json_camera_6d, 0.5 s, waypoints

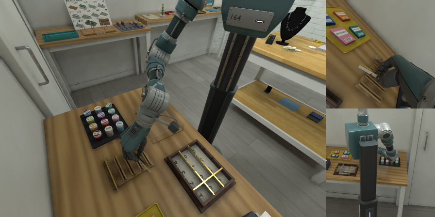R -94 170 547, -2 72 70, -72 47 -51, 0, tips 15 40 124, 24 54 126, 6 54 125, -10 40 61, -20 38 55. Base. Camera 586, 4 -72 -69
{"arm": {"position": [-0.094, 0.170, 0.547], "rotation": [0.691, 0.516, -0.507, -0.723, 0.469, -0.507], "gripper": 0.000, "thumb": [0.015, 0.040, 0.124], "index": [0.024, 0.054, 0.126], "middle": [0.006, 0.054, 0.125], "ring": [-0.010, 0.040, 0.061], "little": [-0.020, 0.038, 0.055]}, "base": [0.000, 0.000, 0.000]}

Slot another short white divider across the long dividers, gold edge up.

{"arm": {"position": [0.009, 0.172, 0.536], "rotation": [0.991, 0.111, -0.070, -0.127, 0.699, -0.704], "gripper": 0.000, "thumb": [0.017, 0.053, 0.119], "index": [0.022, 0.047, 0.123], "middle": [0.006, 0.049, 0.123], "ring": [-0.010, 0.040, 0.061], "little": [-0.020, 0.038, 0.055]}, "base": [0.000, 0.000, 0.000]}
